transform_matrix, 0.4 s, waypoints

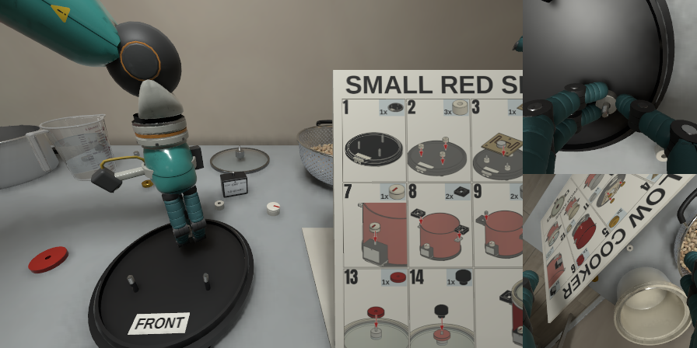R 440 -375 300, 0 0 -100, 71 71 0, 126, tips 0 -75 146, 12 74 147, -12 74 147. L 438 119 37, -4 -2 -100, 84 54 -4, 9, tips 0 14 145, 12 -10 145, -12 -15 147. Base. Head 0 29. Camera 199 0 272, 88 0 -48, 0 -100 0
right matrix: -0.705 0.709 -0.003 0.440 0.709 0.705 -0.001 -0.375 0.001 -0.003 -1.000 0.300; gripper: 0.126; thumb: 0.000 -0.075 0.146; index: 0.012 0.074 0.147; middle: -0.012 0.074 0.147
left matrix: -0.543 0.839 -0.036 0.438 0.840 0.542 -0.023 0.119 0.001 -0.043 -0.999 0.037; gripper: 0.009; thumb: 0.000 0.014 0.145; index: 0.012 -0.010 0.145; middle: -0.012 -0.015 0.147
base: 0.000 0.000 0.000
head: -0.001 0.505

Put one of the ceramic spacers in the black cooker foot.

left gripper: 0.012; thumb: 0.000 0.016 0.145; index: 0.012 -0.012 0.145; middle: -0.012 -0.017 0.147
